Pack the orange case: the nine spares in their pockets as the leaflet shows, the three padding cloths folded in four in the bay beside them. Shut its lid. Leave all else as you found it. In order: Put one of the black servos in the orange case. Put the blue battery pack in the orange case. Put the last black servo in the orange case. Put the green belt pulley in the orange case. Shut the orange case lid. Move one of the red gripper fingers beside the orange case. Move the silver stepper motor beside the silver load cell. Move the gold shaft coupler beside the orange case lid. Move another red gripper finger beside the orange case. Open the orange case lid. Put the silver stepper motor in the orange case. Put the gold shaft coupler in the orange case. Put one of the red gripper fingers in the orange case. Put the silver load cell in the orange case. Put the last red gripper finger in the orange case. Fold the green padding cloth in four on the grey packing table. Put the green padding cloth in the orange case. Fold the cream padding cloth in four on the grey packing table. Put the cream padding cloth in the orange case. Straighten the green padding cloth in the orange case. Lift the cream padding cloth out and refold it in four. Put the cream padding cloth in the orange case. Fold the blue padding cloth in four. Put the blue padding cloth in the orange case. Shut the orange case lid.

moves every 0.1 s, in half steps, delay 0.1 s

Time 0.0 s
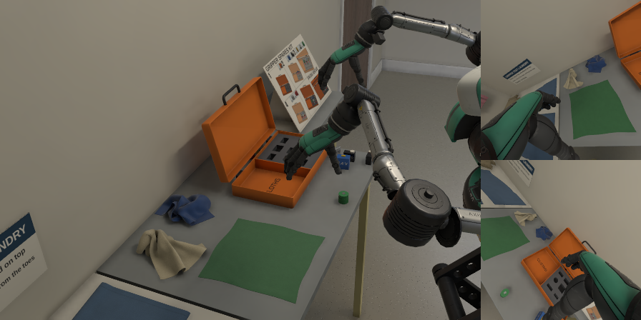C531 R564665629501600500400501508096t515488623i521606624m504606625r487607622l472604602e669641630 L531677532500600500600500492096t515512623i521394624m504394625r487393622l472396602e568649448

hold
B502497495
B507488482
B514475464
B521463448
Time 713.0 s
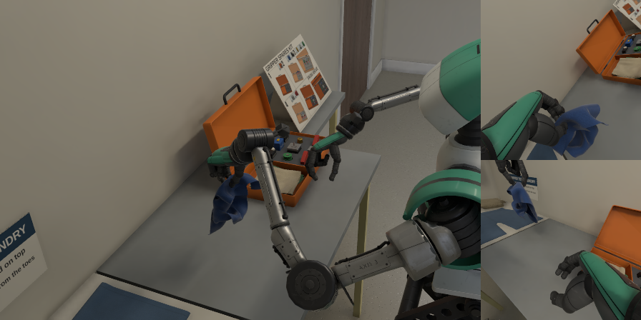C531 R546719588493587451401501517031t515523624i524569626m506570626r490540566l479539560e656666625 L479685535492599511563514424002t516459622i523442624m506443623r490457556l478458551e522689446

hold
hold
hold
hold
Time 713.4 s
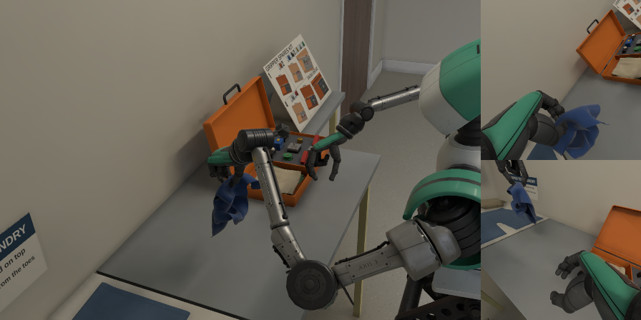C531 R546719588493587451401501517031t515523624i524569626m506570626r490540566l479539560e656666625 L479685535492599511563514424002t516459622i523442624m506443623r490457556l478458551e522689446

hold
R497498499496502501500 L503500501500498500500
R493496498493502504500 L503500503500496500500
R489494498488504508500 L506502504500492500500
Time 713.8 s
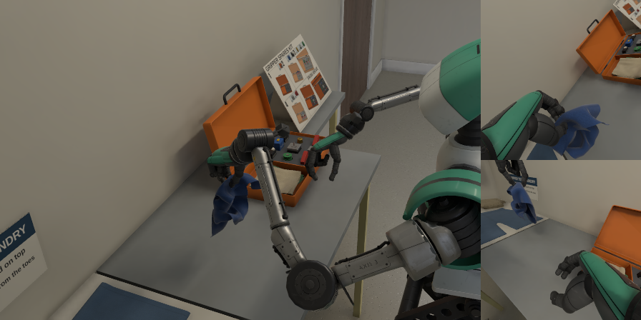C531 R546719588492586450401501517031t515523624i524569626m506570626r490540566l479539560e656666625 L479685535491599511564514424002t516459622i523442624m506443623r490457556l478458551e522689446

R484492495481506513500 L508504506500488500500
R480492492475510515500 L511504507500484500500
R477490493472510516500 L511504509500482500500
R474490492470510518500 L512504511500482500500
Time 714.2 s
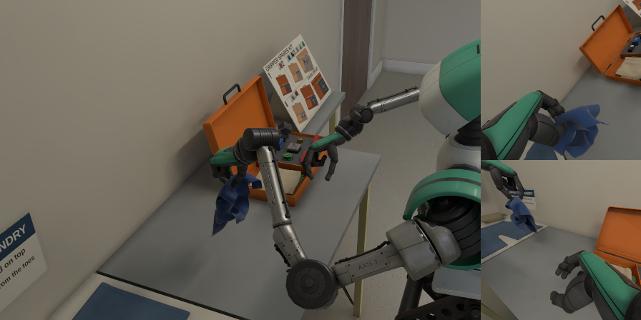C531 R543718587483579441402496522031t515523624i524569626m506570626r490540566l479539560e657666625 L481686536491599510569514429002t516459622i523442624m506443623r490457556l478458551e522689447

R474490492470510518500 L513506513500482500500
R476490491470512518500 L512506511500480500500
R476488491472512518500 L511506509500480500500
R476490491474510517500 L511504509500484500500
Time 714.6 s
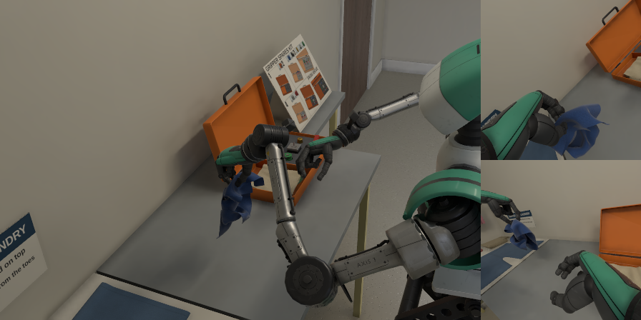C531 R537715585470563428405489530031t515523624i524570626m506570626r490540566l479539560e655668626 L483687538490599509578514439002t516459622i523442624m506443623r490457556l478458551e522690449

R477492489476508517500 L511504507500486500500
R479494488480508515500t500502500i500498500m500499500 L509504508498488501500
R483492487485506513500t500507499i500496499m500496499r500500499l500500499 L508502506498490501500
R487492492487506513500t500502500i500499500m500499500r500499500l501500500 L506500504500490500500
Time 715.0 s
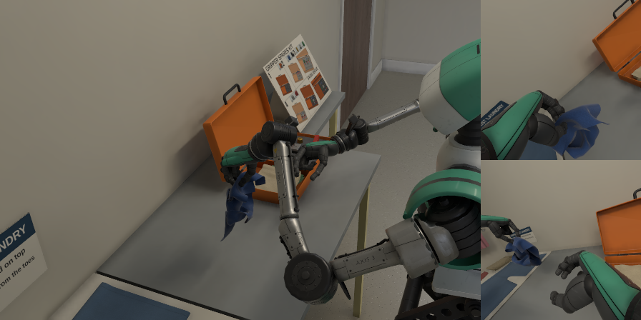C531 R532713583459547422409484538031t515524624i524569626m506570626r490540566l479539560e653673626 L485688540489599508584514448002t515459622i523442624m506443623r490457556l478458551e522690452

R487494494489506512500t500507499i500496499m500496499r500500499l500500499 L505502503500492500500
R487494492488506515500t500499500i500501500m500499500r500500501l500500501 L506502504500492500500
R480490486486508522500t500504499i500497499m500497499r500500499l500500499 L508502506500490500500
R477492482482510527500t500497501i500501501m500500501r500500501l500500501 L509504508500486500500
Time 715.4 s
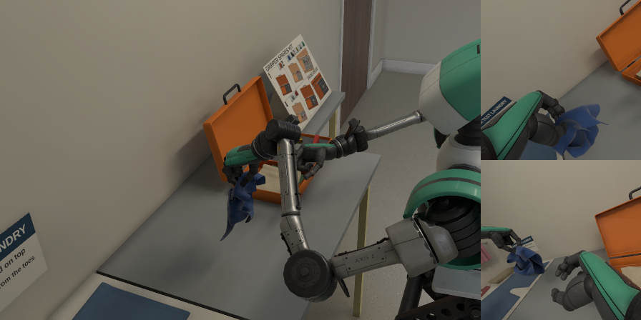C531 R529711581452537420412479543022t515529624i524566625m506567625r490540566l478539559e654684623 L486689540488599507587514453002t515459622i523442624m506443623r490457556l478458551e522690454

R475490481480512530500e499632429 L509504508500484500500
R475490481482512529500e492632412 L510504509500484500500
R472490480482512529500l501500500 L511504507500486500500
R471490478482510529500r500500499 L511506507500486500500
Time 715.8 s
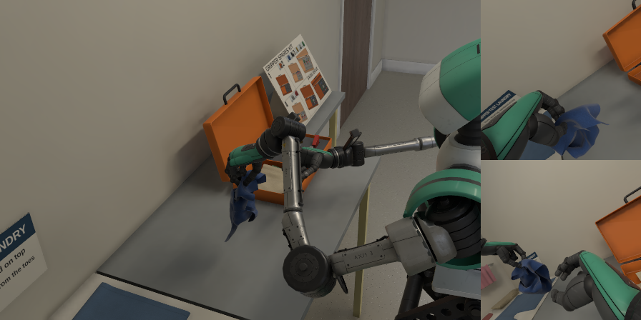C531 R523709577441517421421468552025t515527625i524567626m506567626r490540567l478539560e654708610 L488690542488599506591514462002t515459622i523442624m506443623r490457556l478458551e522690458

R471490478480512530500e466602374 L509506508500486500500
R473492477480512530500e459592360 L509504508500484500500
R473492475482512529500e450574352 L509504508500486500500
R473490475484510529500e443552363 L509504508498486501500
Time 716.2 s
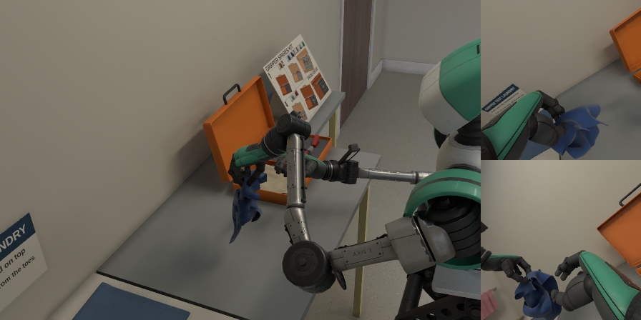C531 R517706573434494425433460563025t515526625i524567626m506567626r490540566l479539559e647729586 L490691544487599505595514472002t515459622i523442624m506443623r490457556l478458551e522691461

R476490479484508527500e446532383 L509504508498488501500
R479492482487508523500e453516410 L506502506500488500500
R485494488491506516500e465506440 L506500504
R491496492493504511500e478502465 L503500503500496500500
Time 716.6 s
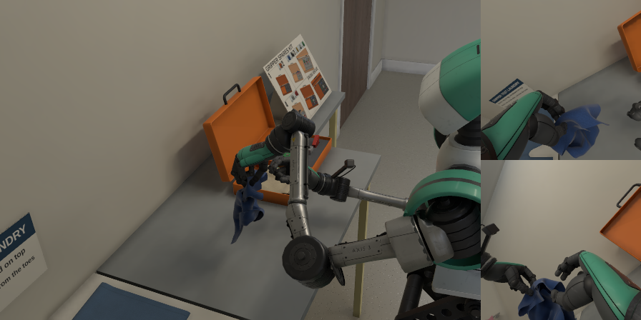C531 R512704569432475431445456571025t515526625i524567626m506567626r490540566l479539559e636737563 L491692545487599503597514480002t515459622i523442624m506443623r490457556l478458551e522690465

R497498497e490502484
Re496500495
R500498500
hold
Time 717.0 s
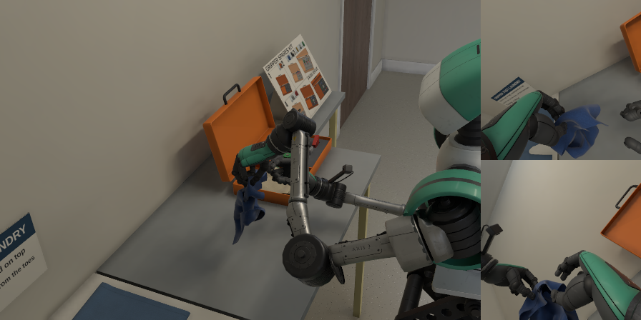C531 R511703568432469433448455573025t515526625i524567626m506567626r490540566l479539559e633737558 L492692545487599503597514482002t515459622i523442624m506443623r490457556l478458551e522690466

hold
hold
hold
hold
hold
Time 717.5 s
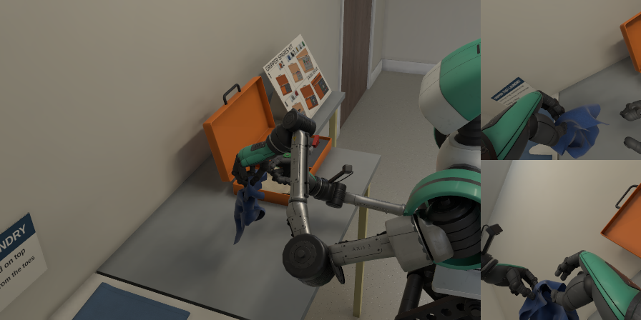C531 R511703568432469433448455573025t515526625i524567626m506567626r490540566l479539559e633737558 L492692545487599503597514482002t515459622i523442624m506443623r490457556l478458551e522690466

hold
hold
R491498492
R482496485
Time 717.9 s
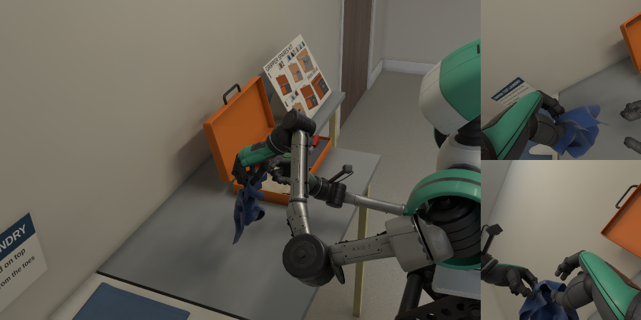C531 R511703568432469433448455573025t515526625i524567626m506567626r490540566l479539559e633737558 L492692545487599503597514482002t515459622i523442624m506443623r490457556l478458551e522690466

R478494480
R478494480
R478494480
R478494480t500502500i500499500m500499500
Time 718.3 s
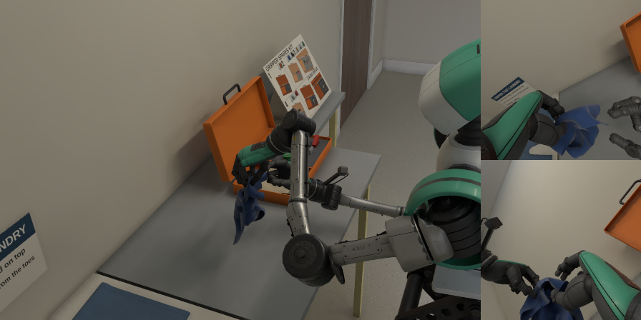C531 R506702564432469433448455573025t515526625i524567626m506567626r490540566l479539559e630737557 L492692545487599503597514482002t515459622i523442624m506443623r490457556l478458551e522690466

R482494483
R484496484t500504500i500495500m500496500e489500506
R488498489t500503499i500497499m500497499e492500509
R492498494t500508498i499495498m500495498r500500499l500500499e495500504
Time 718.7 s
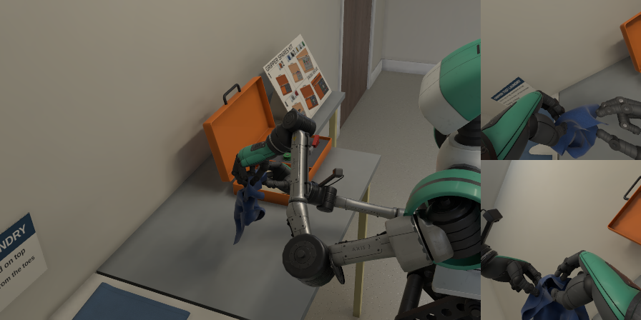C531 R502701560432469433448455573020t515529625i524564626m506564626r490540566l479539559e626736555 L492692545487599503597514482002t515459622i523442624m506443623r490457556l478458551e522690466

Rt500502499i500498499m500498499r500500501l500500501e497498499
Rt500506499i500496500m500497499r500500499l500500499
Rt501509497i499494499m500495498r500500497l500500497 L502500499
Rt500498501i500500501m500499501r500501500l501500500
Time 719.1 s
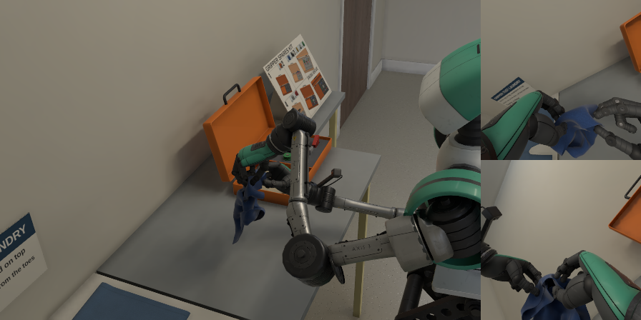C531 R502701560432469433448455573011t515535623i524560625m506561624r490540566l479539559e626736556 L492692545487599503597514482002t515459622i523442624m506443623r490457556l478458551e522690466

Rm500502501r500500501l500500501
Rt500499501i501500500m500501501r500500501
Rt501510497i499494498m500496498r500500497l500501498
Rt501515495i499492497m500493497r500500497
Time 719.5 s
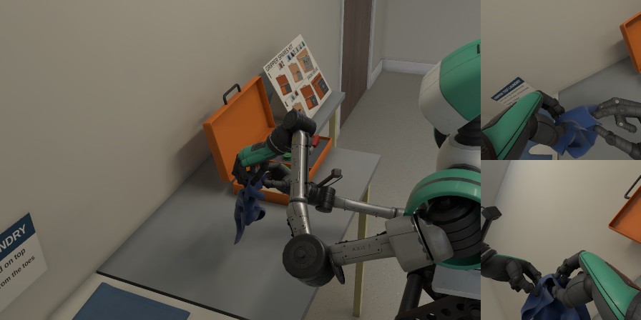C531 R502701560432469433448455573010t516535624i524559625m506560625r490540566l478539559e626736556 L492692545487599503597514482002t515459622i523442624m506443623r490457556l478458551e522690466

Rt499498501i500501501m500500501r500500501l500500501
Rt499495502m500502501
Rt500501500i500499500m500500501r500501500l501500500
Rt501511496i499494498m500495498r500500497l501500497
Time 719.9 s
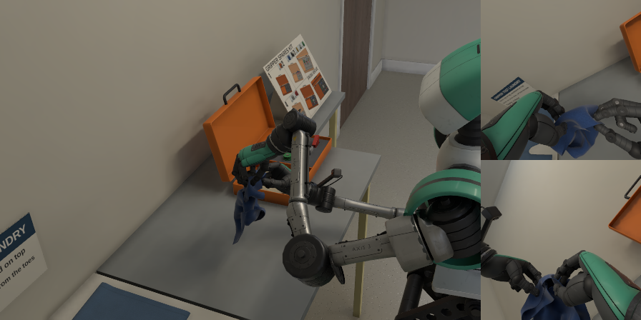C531 R502701560432469433448455573005t515538623i523558625m506558624r490540565l478539559e626736556 L492692545487599503597514482002t515459622i523442624m506443623r490457556l478458551e522690466

Rt501512496m500494498
Rt501509497i499495498r500500497l500500498
Rr500500497l500500498
Rm499496498l501501498
Rr500500497l501501498
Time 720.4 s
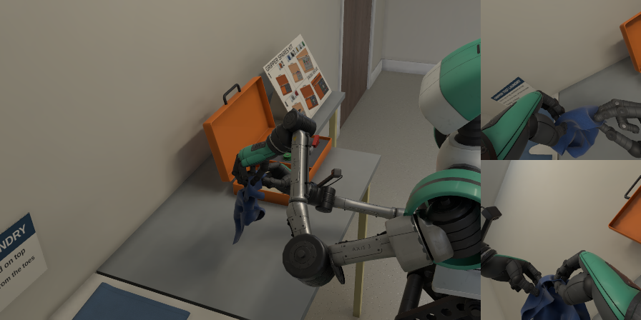C531 R502701560432469433448455573000t516543622i523555624m507555624r490540561l479540555e626736556 L492692545487599503597514482002t515459622i523442624m506443623r490457556l478458551e522690466

Rt501508497l500501498
Rr500501497l500500498
Rl500500498
Rl500501498
Rr499501499
hold
Rr499501499
Rr500502499
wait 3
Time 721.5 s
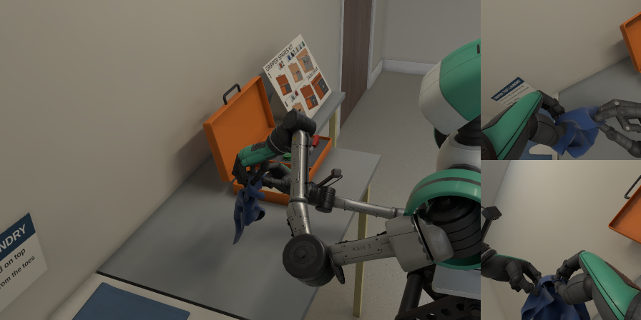C531 R502701560432469433448455573000t515543622i523555624m506555623r490543556l478542551e626736556 L492692545487599503597514482002t515459622i523442624m506443623r490457556l478458551e522690466

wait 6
R501498497499500498500 L500500500502500499500m500503499
R502498499501500496500 L499500498504502499500t501500500i500499500m500498500r500501502l500501501
R502498499500500494500 L499502498506504498500t500514502i501489501m500487501r500501503l500501503
R500496500501500491500 L499504498506506498500t500524502i501482501m500481501r500502508l501502507
R499494498501500489500 L499504498509506495500t500524502i501483501m500483501r500501505
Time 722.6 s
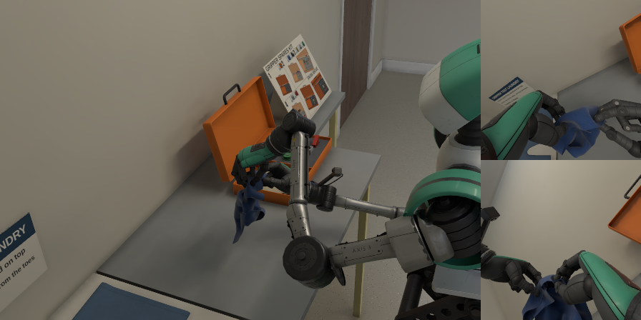C531 R502701560431471433447457573000t515543622i523555624m506555623r490543556l478542551e627736557 L492692545487599505597513481007t515461622i523439625m506440624r490458557l478459552e523691464

R500492500502500489500 L499506496511508494500t500515501i500490500
R503492501502500487500 L498506494511508494500r500500502l500500502
R503490501501498485500 L497504492511508494500r500500502l500500502
R503486503502496480500 L496498489513508494500r500500502
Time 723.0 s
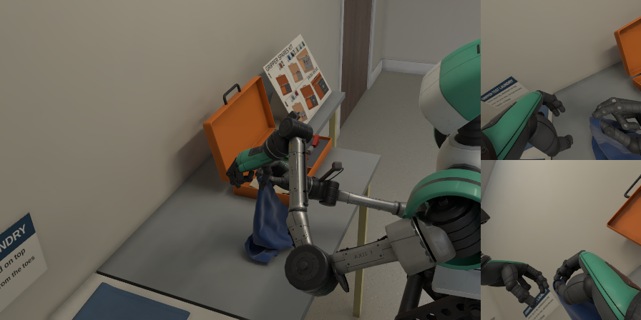C531 R502700560429478433444460573000t515543622i523555624m506555624r490543556l478542551e629736563 L491693545491599512597511477046t515484624i524423625m506423625r490459563l479461558e523694461

R503480503503492478500 L492494484513508494500r500500502
R506472504502486474500 L488488477515508493500
R508468506503482472500 L486484471515506493500r500501501
R510468509504482469500e490364685 L485480467516506492500
